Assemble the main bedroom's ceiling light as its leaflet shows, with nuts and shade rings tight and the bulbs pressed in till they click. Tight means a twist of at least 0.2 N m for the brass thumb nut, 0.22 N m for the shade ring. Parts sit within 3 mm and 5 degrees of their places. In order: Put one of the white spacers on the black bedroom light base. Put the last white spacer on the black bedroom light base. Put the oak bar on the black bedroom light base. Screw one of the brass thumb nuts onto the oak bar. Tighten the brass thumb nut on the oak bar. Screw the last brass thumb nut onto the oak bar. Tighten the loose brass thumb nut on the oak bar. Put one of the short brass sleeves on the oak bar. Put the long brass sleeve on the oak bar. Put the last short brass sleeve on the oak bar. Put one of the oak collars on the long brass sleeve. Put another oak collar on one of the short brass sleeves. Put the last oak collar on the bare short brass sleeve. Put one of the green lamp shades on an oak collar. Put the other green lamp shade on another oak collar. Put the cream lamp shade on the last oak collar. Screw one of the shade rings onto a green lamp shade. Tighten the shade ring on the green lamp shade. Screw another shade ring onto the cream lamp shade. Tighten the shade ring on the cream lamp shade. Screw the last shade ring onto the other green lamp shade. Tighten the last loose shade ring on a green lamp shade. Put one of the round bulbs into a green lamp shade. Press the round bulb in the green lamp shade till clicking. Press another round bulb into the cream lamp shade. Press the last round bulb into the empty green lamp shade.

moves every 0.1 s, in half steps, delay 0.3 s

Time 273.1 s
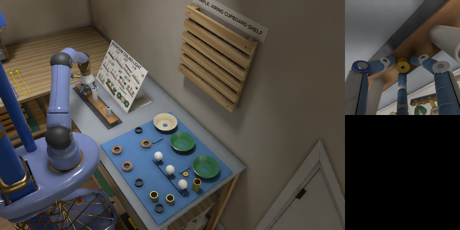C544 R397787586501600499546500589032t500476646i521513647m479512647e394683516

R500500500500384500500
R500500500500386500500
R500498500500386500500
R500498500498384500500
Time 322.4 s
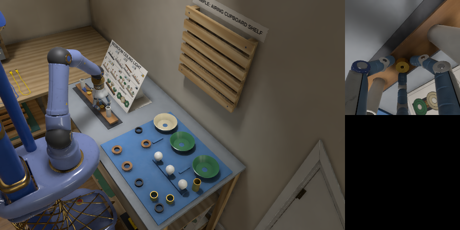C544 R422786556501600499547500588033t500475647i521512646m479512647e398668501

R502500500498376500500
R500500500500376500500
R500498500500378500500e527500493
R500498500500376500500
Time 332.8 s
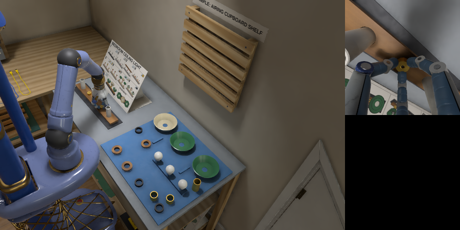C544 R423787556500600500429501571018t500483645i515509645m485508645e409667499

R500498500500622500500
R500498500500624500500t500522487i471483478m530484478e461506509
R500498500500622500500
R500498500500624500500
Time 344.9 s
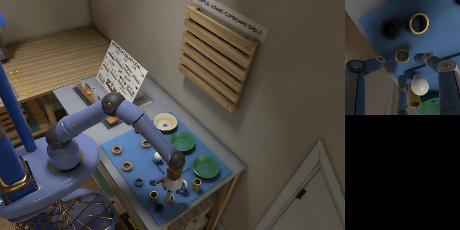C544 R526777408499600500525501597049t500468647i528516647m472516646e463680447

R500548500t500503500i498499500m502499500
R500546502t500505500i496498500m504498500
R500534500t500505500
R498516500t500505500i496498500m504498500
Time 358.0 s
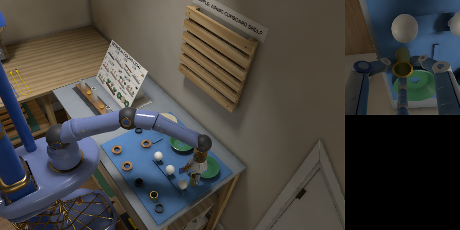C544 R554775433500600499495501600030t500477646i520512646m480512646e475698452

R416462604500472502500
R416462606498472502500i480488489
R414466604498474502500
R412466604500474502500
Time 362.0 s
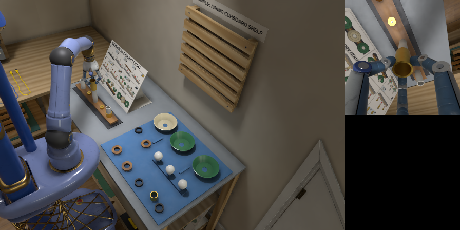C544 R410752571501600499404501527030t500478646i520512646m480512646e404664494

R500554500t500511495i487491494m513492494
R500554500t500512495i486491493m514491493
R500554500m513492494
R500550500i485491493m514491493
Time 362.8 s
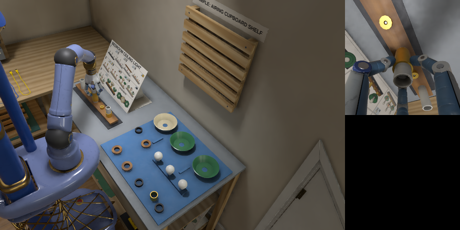C544 R410775571501600499404501527030t500477646i520512646m480512646e405669502

hold
Rt500509497i489494496m510494496
Rt500503499i496498499m503498499
Rt500499500i501500500m499500500
Rt500499500i501500500m499500500
Rt500498500i501501500m499501500
Rt500498500i502501500m498501500
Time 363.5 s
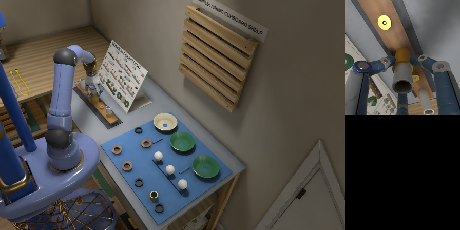C544 R410776571501600499404501527033t500476647i521512647m479512646e404670503

Rt500497500i503502500m497502500
Rm498501500
Rt500498500
Rm499500500
R500496500t500499500m499501500
R500478500t500499500
R500456500
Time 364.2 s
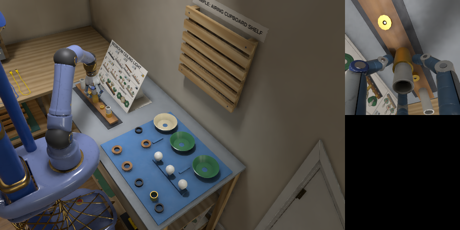C544 R410776571501600499404501527040t500472647i525514647m476514646e404670503

R500434498
R502422498t500498500i502501500m498501500
R508430488t500497500i503502500m497501500
R518446478498502498500
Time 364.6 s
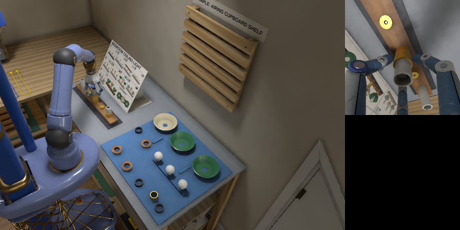C544 R410772571501600499404501527042t500471647i525515647m475515646e404668501

R538464456498508498500
R557476434498514500500
R571484415500518500500
R582490405500524500500
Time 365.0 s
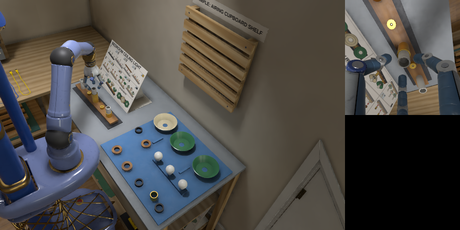C544 R412758569501600499404502527047t500468647i528516647m473516647e404664494

R585494402500530500500
R587496400498532500500
R585500400498534500500
R585502398498536500500
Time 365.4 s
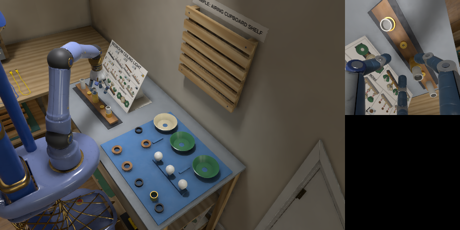C544 R425754553501600499408501539048t500468647i528516647m472516647e406657481

R583504399498536498500
R580504397498534498500
R579506393498536498500
R579508391498536500500
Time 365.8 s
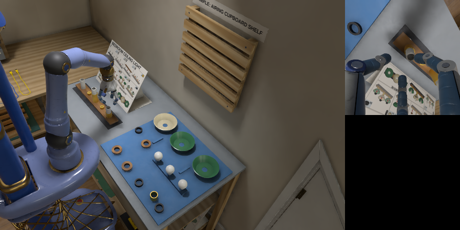C544 R443754531500600500421500561049t500468647i528516647m472516647e408653468

R575508392498536500500
R573510390498534498500
R570510389498536498500
R569512389498536498500
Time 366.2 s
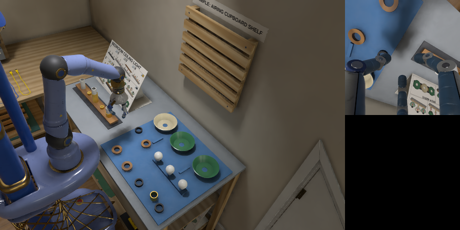C544 R459755509500600500439500579049t500468647i528516647m472516647e409652460

R566514388498536498500
R564514386500536498500
R561514384500534498500
R561516383498534498500e544510516
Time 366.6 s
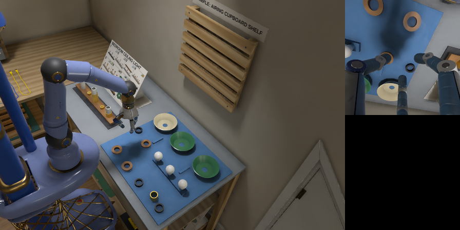C544 R473757486499600499461500592049t500468647i528516647m472516647e411651457

R559518381498536500500
R557520383498536500500
R555522382498534498500
R555524382498532498500
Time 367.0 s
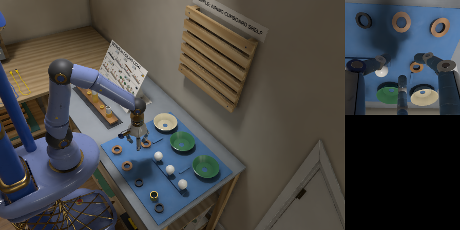C544 R486760461499600500485500599049t500468647i528516647m472516647e418653458

R553526382498530498500
R551530384498526498500
R546534398498520498500
R539538415498514498500
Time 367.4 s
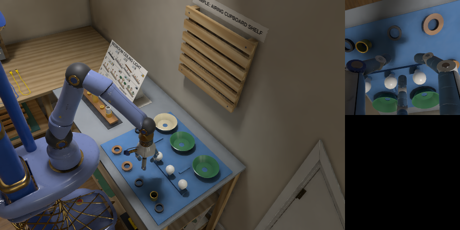C544 R497765437499600500510500600049t500468647i528516647m472516647e433658459

R526540446
R515540473500502498500
R506526491
hold
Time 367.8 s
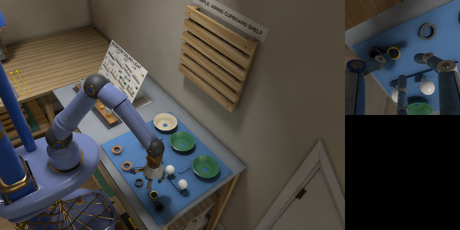C544 R505770417498600500524500597049t500468647i528516647m472516647e448666454

hold
hold
hold
R502512502
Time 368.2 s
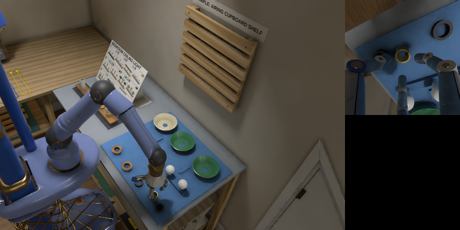C544 R507777412499600500526500597049t500468647i528516647m472516647e453669451

R502528502e516514507
R500544500
R500550500t500503500i497498500m502499500
R498544500t500505500i495497500m504498500
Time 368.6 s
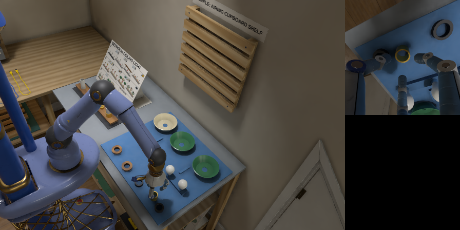C544 R508778412499600500526500597049t500468647i528516647m472516647e453670452

R500532500t500505500i495497500m504498500
R498518500t500505500i495497500m504498500
Rt500505500i495497500m504498500
Rt500505500i495497500m504498500
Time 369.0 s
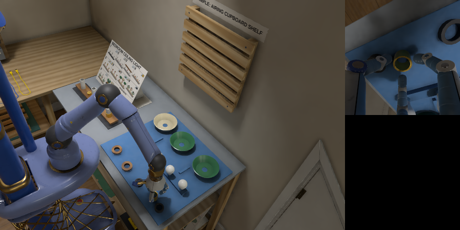C544 R508787412499600500526500597044t500470647i526515647m474515647e458674451

Rt500506500i494497499m504498500
Rt500503499i495497498m503498499
Rt500509496i488492494m511493495
R500498502t500515493i481488489m519489490
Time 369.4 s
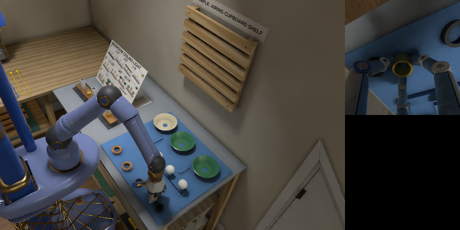C544 R508790412499600500526500597034t500476647i521512648m478513647e459675451

R496486511t500517492i479487488m521488489
R488472523500496500500t500514494i482489491m517491492
R474464546500492500500t500511495i486491493m514493494
R464462568500488500500
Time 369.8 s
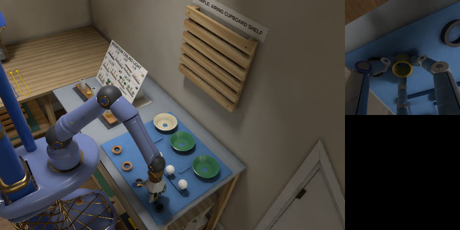C544 R508790412499600500526500597031t500477647i520512647m478512647e459675451

R454460590500484500500t500512495i485490492m515492493
R449460605500480500500t500514494i483489491m517491492
R444462614500474502500t500515493i481488489m519490490e417458536
R442466615500472502500t500516493i480487489m520489490
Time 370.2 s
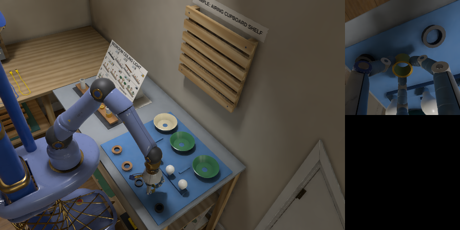C544 R503783421500600500521500598030t500477646i519512647m479512646e451668455

R442468615500470502500
R442468615500468502500
R441470617500466502500
R439472616500466502500
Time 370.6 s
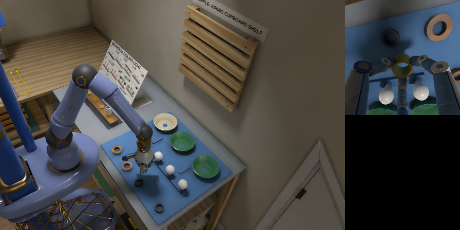C544 R492775444500600499504501600030t500478646i519512646m479512646e433659462

R437472616500468502500
R437474616500468502500
R435476616502468502500
R434476614502468502500
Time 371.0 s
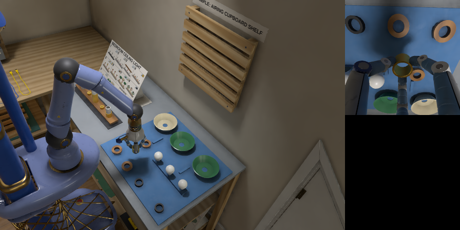C544 R480769468500600499481501598030t500478646i519512646m479512646e418653461

R432476615502466502500
R430478613500466502500
R428478613500468502500
R428480612502468502500
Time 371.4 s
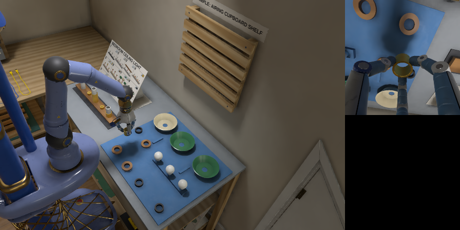C544 R467764492501600499459501591030t500478646i519512646m479512646e411652460

R426480612502466502500
R423482610502466502500
R421484609502468502500
R419484609502468502500e488514555
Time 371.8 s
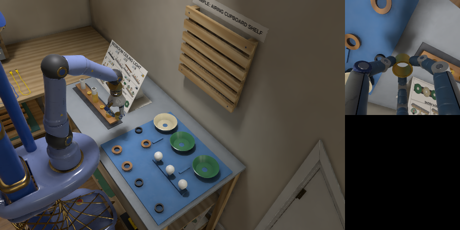C544 R452759515501600498439502579030t500478646i519512646m479512646e408652464

R419484607500466502500
R417486607500466502500
R418488605502468502500
R414490606502468502500
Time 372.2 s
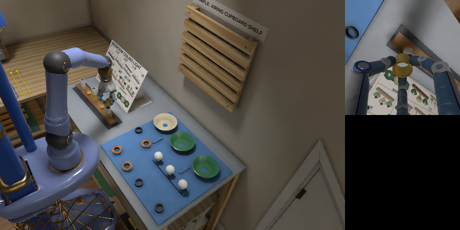C544 R436756538501600499422502562030t500478646i519512646m479512646e407654473

R414492602502468502500
R415494602502468502500
R414496602502470500500
R413502600502474500500
